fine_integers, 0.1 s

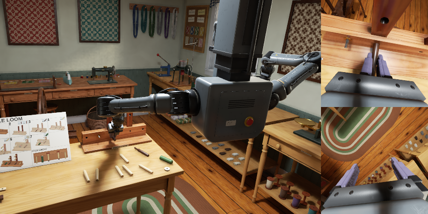R 384 -508 382, 14 6 -99, 91 -41 10, 94. L 614 444 82, 56 9 -82, 14 -99 -1, 17. Base. Camera -930 681 836, 89 -33 -33, -33 -94 6
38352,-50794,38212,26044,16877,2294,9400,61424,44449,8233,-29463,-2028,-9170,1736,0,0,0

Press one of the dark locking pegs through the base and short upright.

38324,-50799,38198,26045,16878,2288,9400,61434,44443,8231,-29462,-2027,-9175,3436,-24,-6,2
